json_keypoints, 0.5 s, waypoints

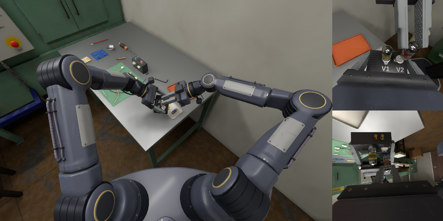R 473 -22 186, 2 87 -50, -100 3 0, 20. L 508 -22 112, -14 -77 -63, -98 18 0, 100. Camera 45 -5 736, 56 -3 -83, -6 -100 0
{"right": {"points": [470.3, -126.3, 245.2, 493.2, -22.8, 185.5, 452.8, -21.6, 185.7]}, "left": {"points": [525.0, 70.3, 186.9, 449.2, -10.9, 111.7, 567.2, -32.4, 111.7]}}

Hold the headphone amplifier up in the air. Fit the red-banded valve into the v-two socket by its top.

{"right": {"points": [472.5, -128.9, 237.8, 485.3, -25.0, 178.2, 465.2, -24.5, 178.3]}, "left": {"points": [525.0, 70.4, 187.5, 454.2, -11.7, 112.3, 562.1, -31.4, 112.3]}}
